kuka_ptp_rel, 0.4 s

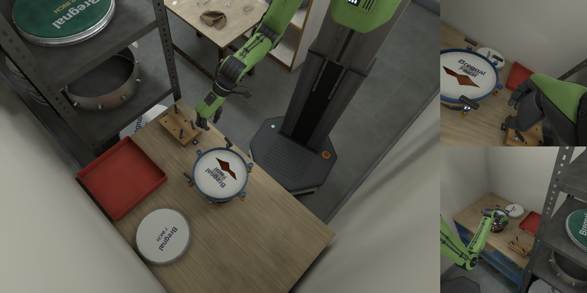R joints 3 14 110 -80 24, 492 -256 199, -1 1 -100, 94 -35 -1, 22, tips 15 28 125, 24 65 125, 7 65 125, -10 40 66. Torso joints 895. Base. Camera 945 79 1116, -38 -25 -89, -55 84 0

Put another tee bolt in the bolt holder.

PTP_REL {A1 1.34, A2 -8.50, A3 0.45, A4 1.07, A5 -15.12}
